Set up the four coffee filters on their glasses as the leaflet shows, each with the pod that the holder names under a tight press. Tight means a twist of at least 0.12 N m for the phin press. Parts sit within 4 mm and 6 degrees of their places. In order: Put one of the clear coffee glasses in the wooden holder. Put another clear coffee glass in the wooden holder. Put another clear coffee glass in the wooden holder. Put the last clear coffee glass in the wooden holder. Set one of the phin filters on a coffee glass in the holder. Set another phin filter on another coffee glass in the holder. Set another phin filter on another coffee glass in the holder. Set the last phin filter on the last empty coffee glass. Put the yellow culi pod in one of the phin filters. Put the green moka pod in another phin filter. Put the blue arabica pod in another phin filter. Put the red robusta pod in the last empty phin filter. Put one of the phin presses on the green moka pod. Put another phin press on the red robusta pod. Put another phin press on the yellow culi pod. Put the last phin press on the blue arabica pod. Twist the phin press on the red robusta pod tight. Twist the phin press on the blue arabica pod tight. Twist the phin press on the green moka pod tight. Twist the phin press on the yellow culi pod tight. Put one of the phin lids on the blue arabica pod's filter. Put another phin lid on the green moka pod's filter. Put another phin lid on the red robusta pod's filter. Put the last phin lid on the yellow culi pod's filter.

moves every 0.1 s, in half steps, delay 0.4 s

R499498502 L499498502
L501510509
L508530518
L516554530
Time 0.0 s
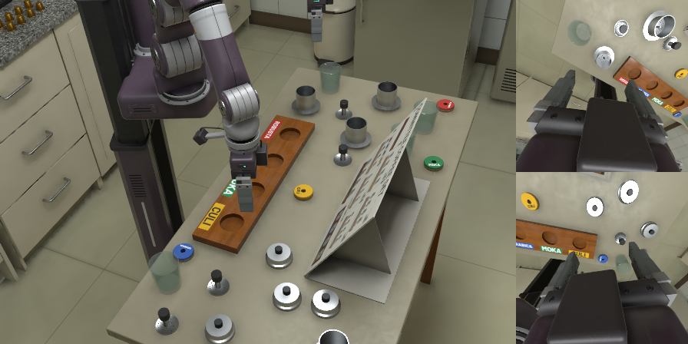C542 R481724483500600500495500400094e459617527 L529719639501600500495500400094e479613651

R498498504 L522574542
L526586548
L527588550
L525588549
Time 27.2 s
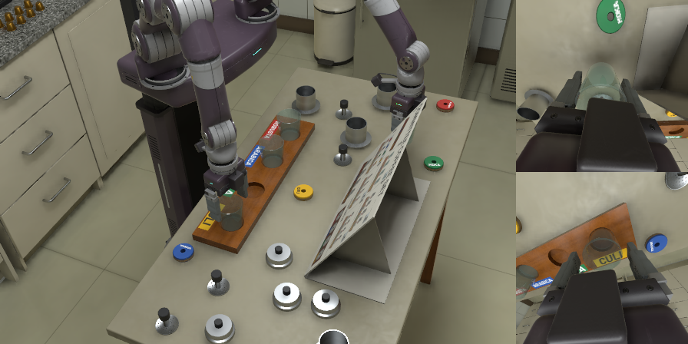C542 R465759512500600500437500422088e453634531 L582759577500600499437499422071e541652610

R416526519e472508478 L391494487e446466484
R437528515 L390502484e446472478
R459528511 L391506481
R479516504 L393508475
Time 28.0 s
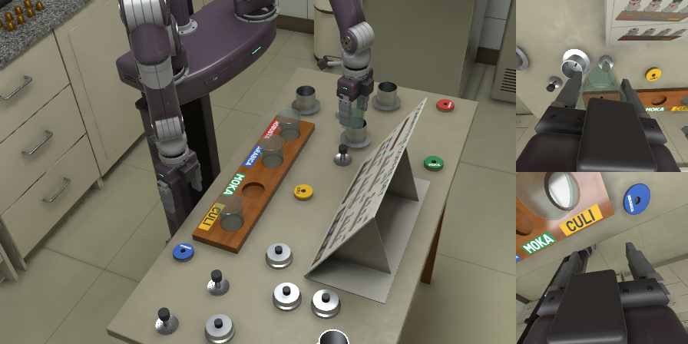C542 R436763519500600500437500422084e435636525 L543746571500600500437500422071e517633606

L407508442
L411508437
L412510435
L415516434
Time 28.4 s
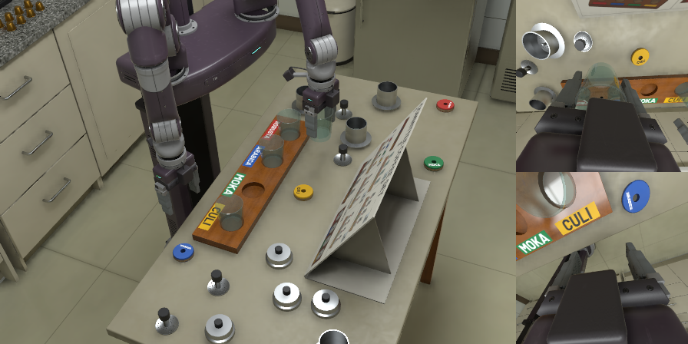C542 R436763518500600500437500423084e435636525 L521749562500600500437500422071e505634599

L417524435
L425544441
L436560450
L458562470
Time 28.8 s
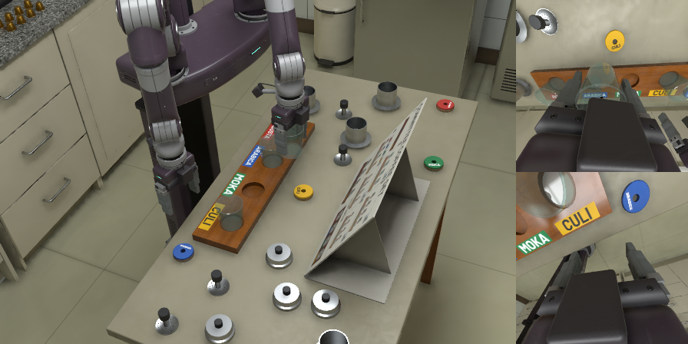C542 R436763518500600500437500422084e435636525 L502751548500600500437500422071e494641591

L479552487498500499500
L493530497
L497510501
hold
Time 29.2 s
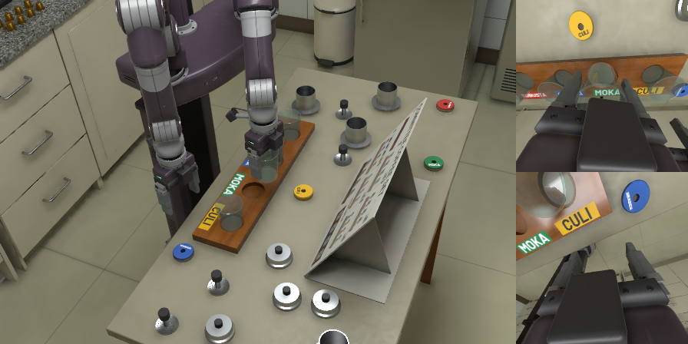C542 R436763518500600500437500422084e435636525 L487761536500600500437500422071e486654583

hold
hold
L486500514
L473504523
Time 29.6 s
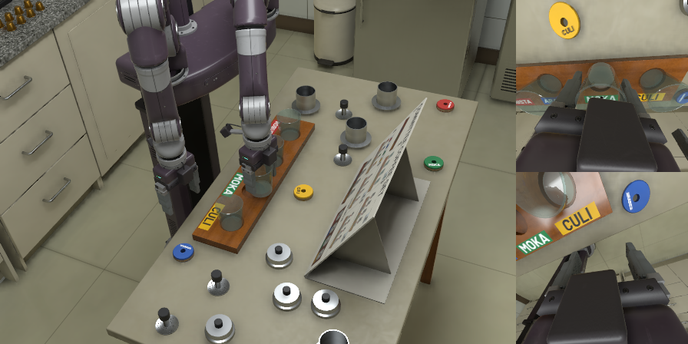C542 R436763518500600500437500423084e435636525 L485767535500600500437500422071e485657582

L471510523
L479516519
L489518511
L498518506
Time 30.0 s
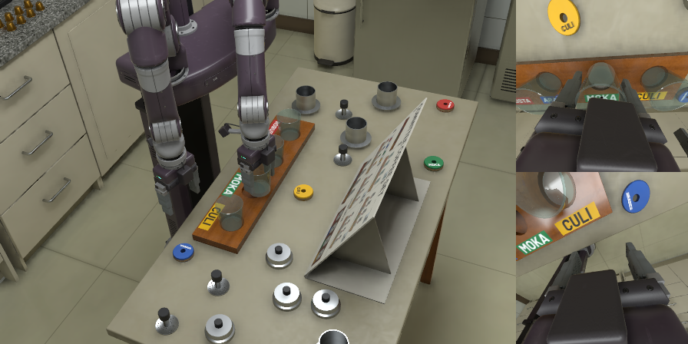C542 R436763518500600500437500423084e435636525 L483768537500600499437500422071e484656583

L501518503
L501516503
L499508502
L499502502500500500517
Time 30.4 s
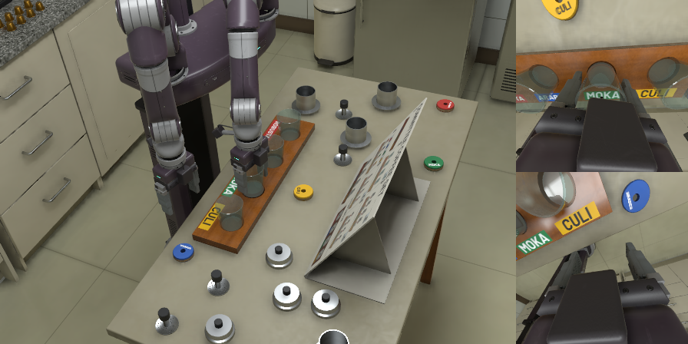C542 R436763518500600500437500423084e435636525 L480772540500600500437500422071e482659582

hold
hold
hold
hold
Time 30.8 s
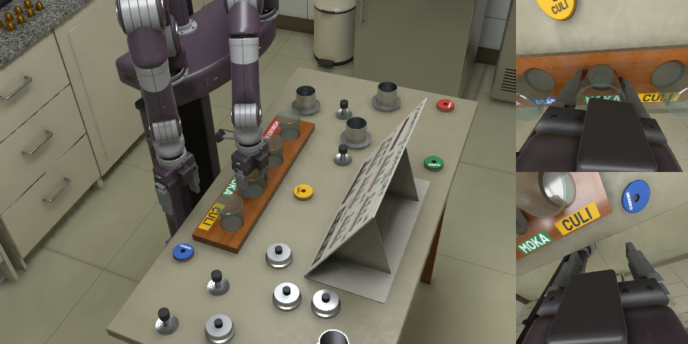C542 R436763518500600500437500423084e435636525 L480775540500600500437500422079e482661582

hold
L498494504
L499474502
R501494503 L501448503
R514480504 L503422508
R531466504e527470509 L510410517500500500496e500462515
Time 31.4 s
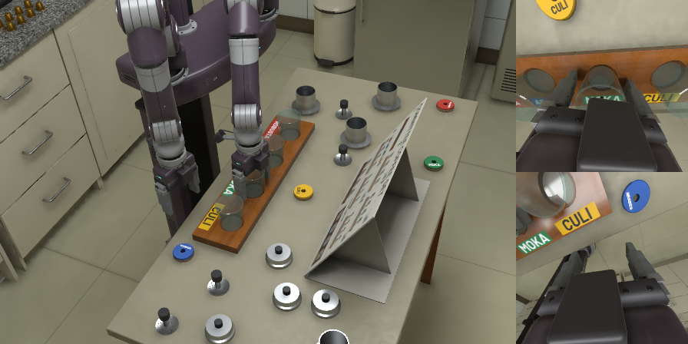C542 R436763518500600500437500423084e435636525 L480775540500600500437500422088e482661582

R560462501 L536430543
R587470504 L562460569
R602484510 L574484583
R605492513 L578496584
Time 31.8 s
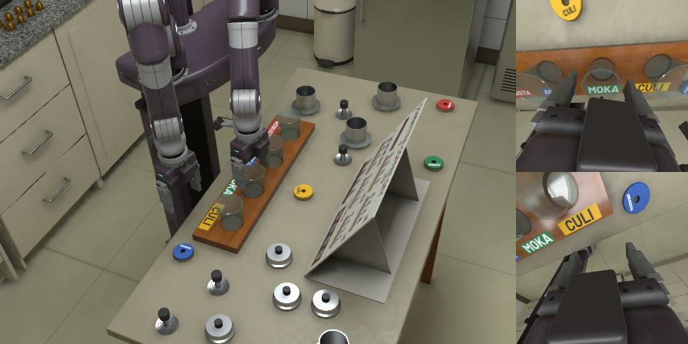C542 R439759518500600500437500423084e438633527 L481760541500600500437500422084e483649587

R601496527 L576502583
R597498543 L575504585
R590498559 L574506587
R588498565 L575506585
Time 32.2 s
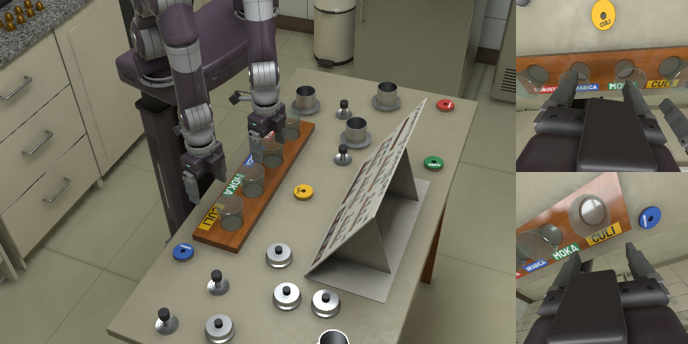C542 R459755520500600500437500423084e453630533 L496755556499600499437499422084e492639595

R586498568 L576506583
R586500570 L576506583
R583500571 L575506585
R582498573e525504534 L576506583e566494529
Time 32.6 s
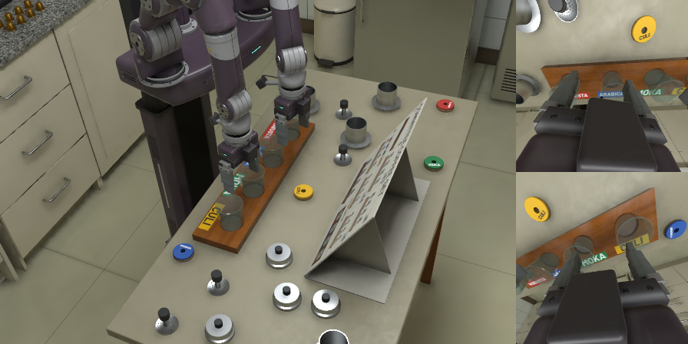C542 R479755530499600499437499423084e467631542 L512756573499600499437499422084e503636603

R581498575 L573506585
R580500574500498500500 L574506583
R580500574 L574506583
R579498576 L574506583
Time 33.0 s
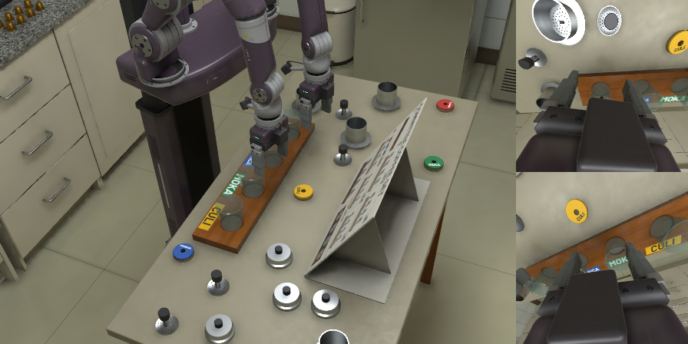C542 R497755544500600500437500423084e478632555 L529758590499600499437499422084e516634610

R580498574 L574506583
R578500573 L574506583503498499500
R580500574 L574506583
R580500572 L574506583
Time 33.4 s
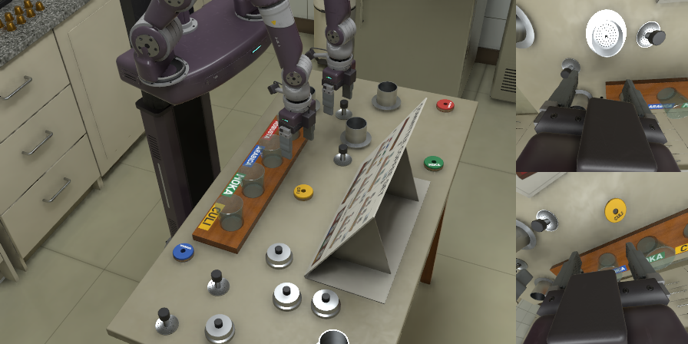C542 R515755560499600499437498422084e486635568 L545759607499600499437499422084e529635621

R579502572 L577506582
R579504572 L575506581
R577512571 L575504581
R570522566 L572504577
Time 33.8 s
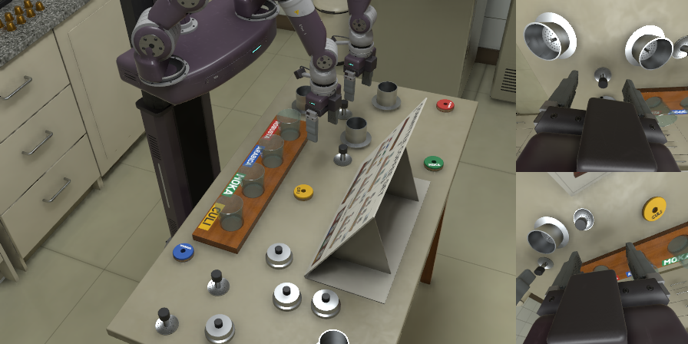C542 R532755575499600499437499422084e493641578 L562760625499600499438499422084e539637634

R551530549 L560504564
R531534530 L543502548
R512524512 L522500526
hold
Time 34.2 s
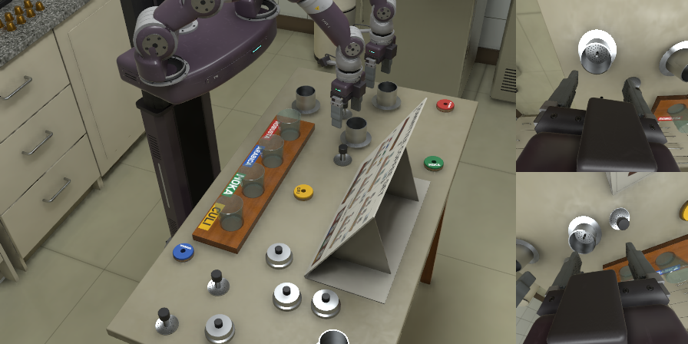C542 R549758590499600499437499422084e499653587 L578762641499600499438499422084e547642646

hold
L497498501500500500500
L497498501
hold
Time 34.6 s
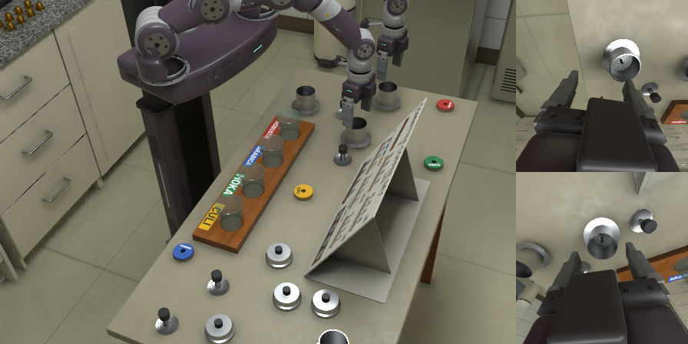C542 R553763594499600500437499422084e502659589 L584763648500600500438500422084e550644650

L498498499
hold
hold
hold
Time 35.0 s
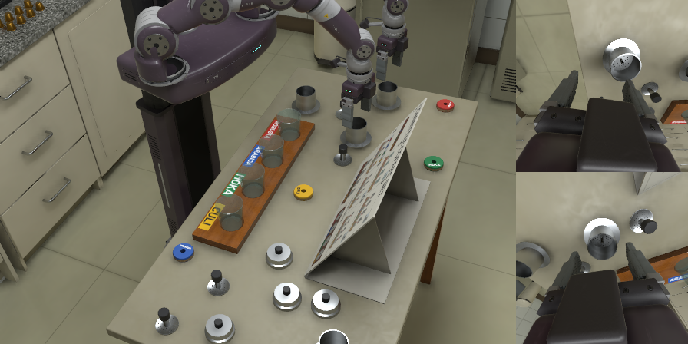C542 R553763594499600500437499422084e502659589 L584763648499600500438500422084e550644650

R496498498 L496498498
R495498496 L495496496
hold
hold
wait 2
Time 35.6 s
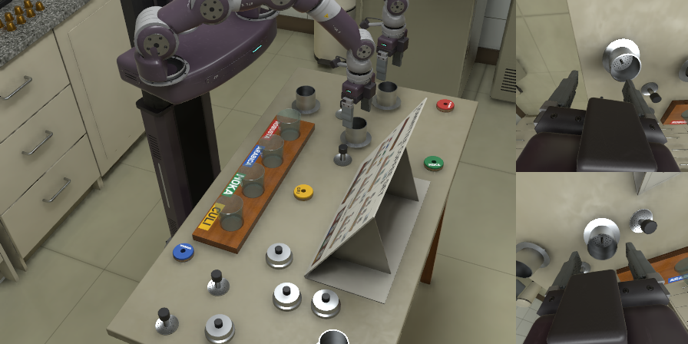C542 R553763594500600500437500422084e502659589 L584762648499600500438500422084e550644650

R498520499
R499540497
R499554497
R498558499 L498498499
R498550499
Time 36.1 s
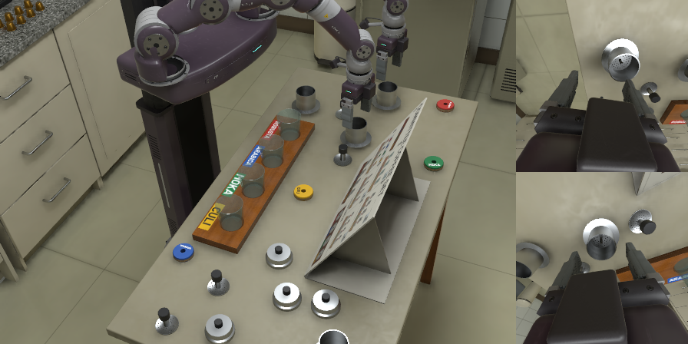C542 R553763594500600500437500422084e502661589 L584762648499600500438500422084e550644650

R498534499
R496516498
R496504500
hold
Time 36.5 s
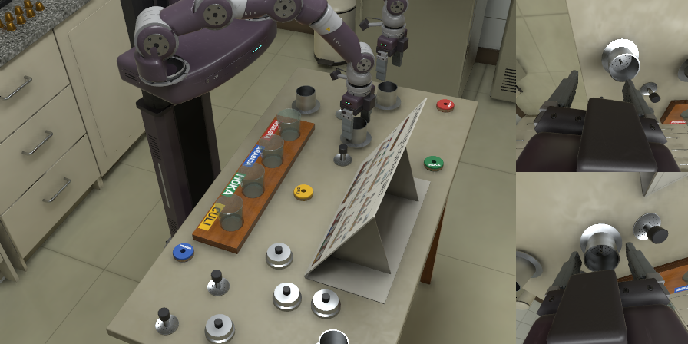C542 R553775593499600500437499422084e504671589 L584762648499600500438500422084e550644650

hold
R498498499500500500464
hold
hold
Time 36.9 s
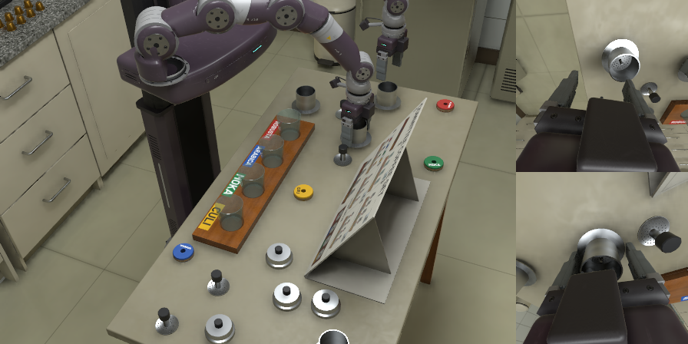C542 R553779593499600500437499422084e504672589 L584762648499600500438500422084e550644650

hold
R496486500
R494462500
R481436494
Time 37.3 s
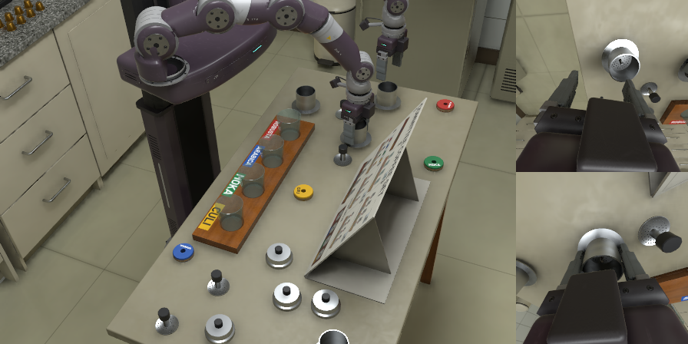C542 R553779593499600500437499422059e504673589 L584762648499600500438500422084e550644650

R458418487
R432416481
R413428475
R402444470
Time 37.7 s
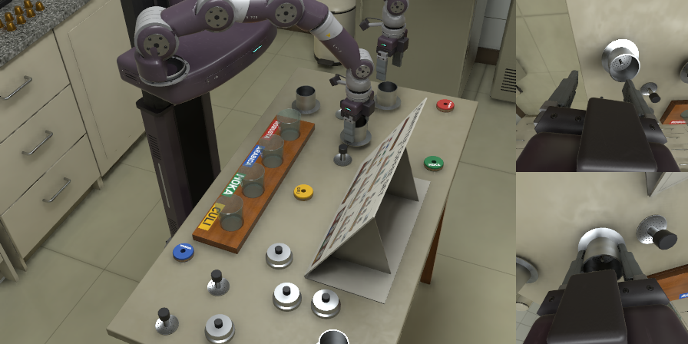C542 R553774593500600500437500422059e503665589 L584762648499600500438500422084e550644650

R396456468
R393464466
R390468467
R401480472
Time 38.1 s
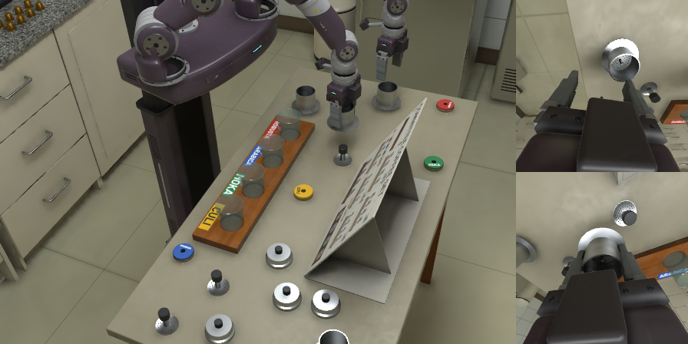C542 R538758589501600500437500422059e494644586 L584762648499600500438500422084e550644650

R423494477
R452502486
R479502493
hold
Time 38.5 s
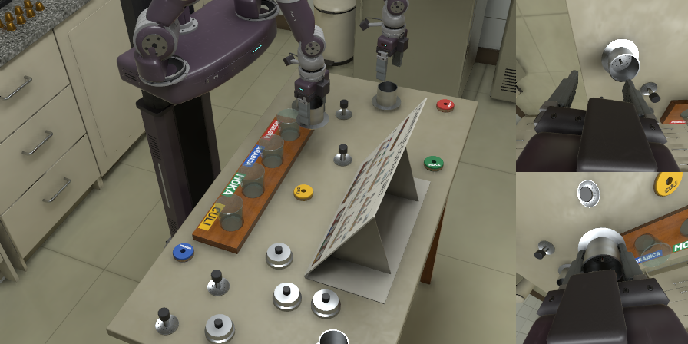C542 R516751583501600500437500422059e483631582 L584762648499600500438500422084e550644650

hold
R496498500
hold
hold
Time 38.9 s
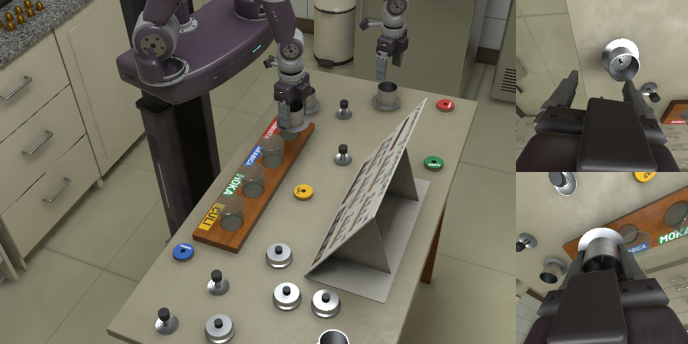C542 R508751580499600500437499422059e481630581 L584762648499600500438500422084e550644650

hold
hold
B500494505
B500485513
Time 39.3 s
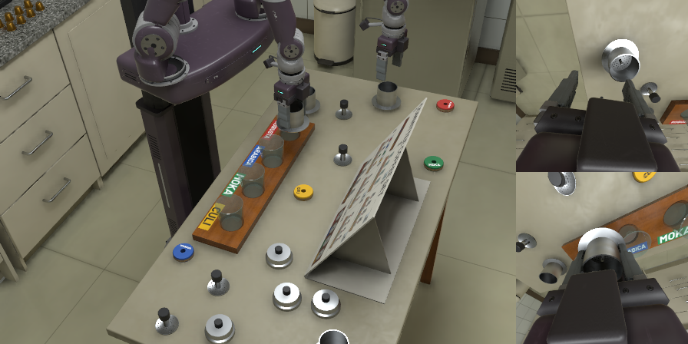C542 R508751580499600500437499422059e481630581 L584762648499600500438500422084e550644650

B500474522
B501464531
B501454539
B501446545
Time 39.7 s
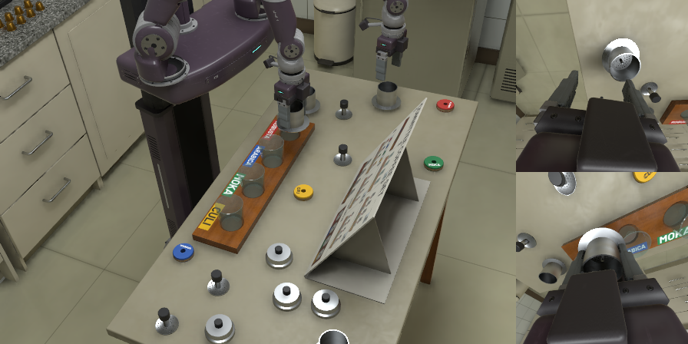C542 R508751580499600499439499421059e480630579 L583763649499600500439499421084e547644650

B502440551
B503436555
B503433557
B503432558
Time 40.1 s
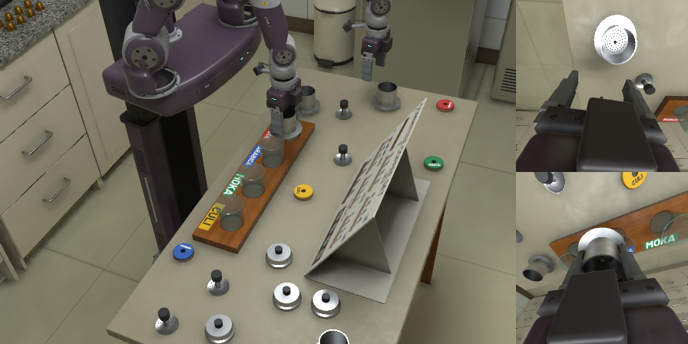C542 R501751571499600500448499415059e474630568 L568762648499600500448500415084e533644645

B503433557
B503436554
B502441551
B502447546
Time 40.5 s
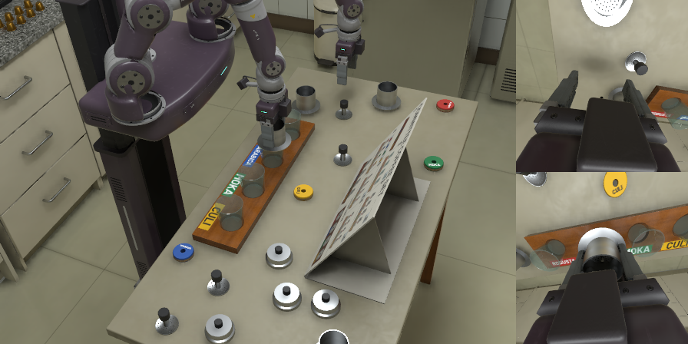C542 R493751558499600500463499407059e468630551 L547762645499600500463500407084e513644637

B501455538
B501464530
B500474522
B500485513
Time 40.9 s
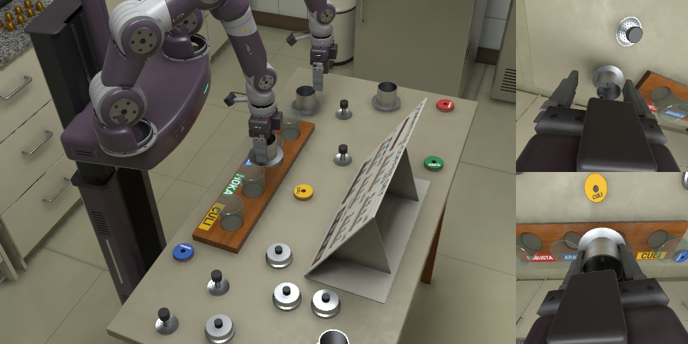C542 R489751545500600500478500403059e465630534 L528762639500600500478500402084e496644627

hold
hold
hold
hold
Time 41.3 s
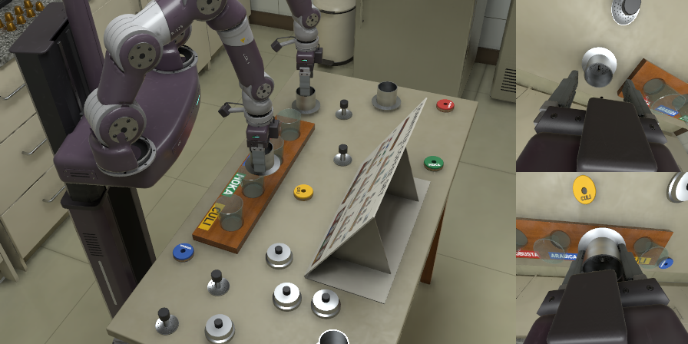C542 R487751539500600500484500401059e464630527 L520762635500600500485500401084e489644621

hold
hold
hold
hold
